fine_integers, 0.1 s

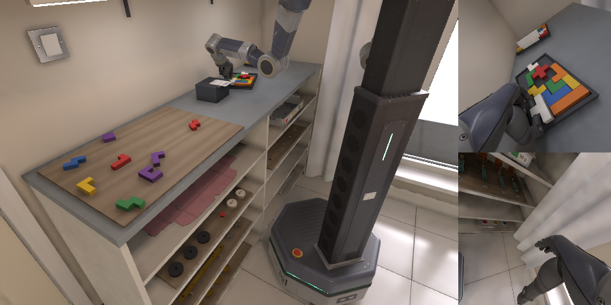R 220 -331 625, -1 0 -100, 100 1 -1, 96, tips 15 -12 123, 21 106 124, 4 106 125, -13 107 122, -28 104 102. L 526 350 892, -1 -4 -100, -88 48 -1, 7, tips 18 -31 107, 18 -61 108, 7 -45 62, -10 -43 56, -22 -42 51. Base. Camera -729 612 1327, 81 -16 -56, -22 -98 -4
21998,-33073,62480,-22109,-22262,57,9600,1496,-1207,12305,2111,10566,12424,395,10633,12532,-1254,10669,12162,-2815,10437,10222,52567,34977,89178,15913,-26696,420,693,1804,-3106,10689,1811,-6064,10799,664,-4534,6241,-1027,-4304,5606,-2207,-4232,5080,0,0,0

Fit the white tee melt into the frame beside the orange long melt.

21989,-33081,62479,-22108,-22261,65,9600,1492,-1200,12307,2112,10562,12425,393,10631,12533,-1256,10666,12164,-2815,10434,10224,52540,34848,88704,15912,-26707,413,0,1784,-3775,10379,1994,-5153,10234,667,-4454,6294,-1060,-4251,5588,-2155,-4190,5109,-3,4,-2
